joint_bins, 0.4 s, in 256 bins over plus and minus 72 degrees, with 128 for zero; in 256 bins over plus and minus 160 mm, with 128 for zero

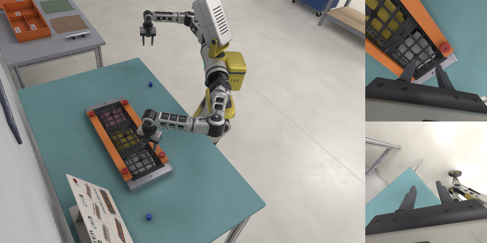R joints 88 75 -86 82 89 -93 93, 433 -490 142, 0 0 -100, -100 -8 0, 50. L joints 119 77 -121 93 -84 87 79, 411 459 151, 0 0 -100, -91 42 0, 50. Torso joints 446. Base. Camera 409 1321 1267, -12 -68 -73, -99 7 9

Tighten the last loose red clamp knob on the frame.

128 128 128 128 128 128 128 115 128 128 128 128 128 128 128 116 128 128 128 115
